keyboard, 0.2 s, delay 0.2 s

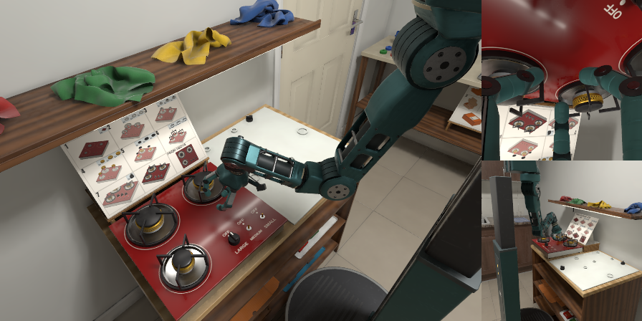R -111 682 587, -50 87 0, -59 -33 -73, 46, tips 0 -32 152, 27 15 152, -27 15 152. Base. Camera 834, -4 67 74, 100 6 0

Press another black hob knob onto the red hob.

> d7 r6 w35 k3 e12 j6
